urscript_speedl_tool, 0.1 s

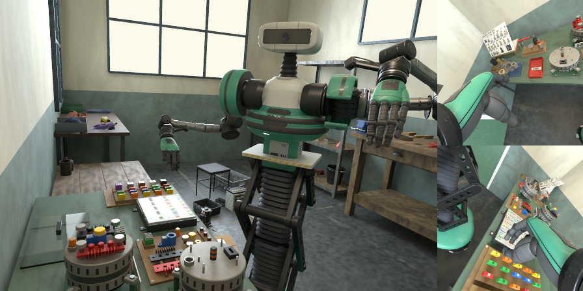R -176 411 1290, 5 99 -10, 40 -11 -91, 15, tips 15 32 124, 24 62 125, 6 61 125, -10 40 66, -22 39 59. L 371 115 690, 0 100 0, 49 0 87, 96, tips 15 12 123, 21 -106 124, 4 -106 125, -13 -107 122, -28 -104 102. Base. Camera 554, 1 22 97, 100 -6 0

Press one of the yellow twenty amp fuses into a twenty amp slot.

speedl(in_tool([-0.047, -0.008, 0.156, -0.01, 0.01, -0.03]), a=5) # right
rq_move(216) # right
set_thumb([0.000, 0.000, 0.000]) # right
set_index([0.000, 0.000, 0.000]) # right
set_middle([0.000, 0.000, 0.000]) # right
set_ring([0.000, 0.000, 0.000]) # right
set_little([0.000, 0.000, 0.000]) # right
speedl(in_tool([0.000, 0.000, 0.000, 0.00, 0.00, 0.00]), a=5) # left
rq_move(0) # left
set_thumb([0.000, 0.000, 0.000]) # left
set_index([0.000, 0.000, 0.000]) # left
set_middle([0.000, 0.000, 0.000]) # left
set_ring([0.000, 0.000, 0.000]) # left
set_little([0.000, 0.000, 0.000]) # left
set_base([0.000, 0.000, 0.00])
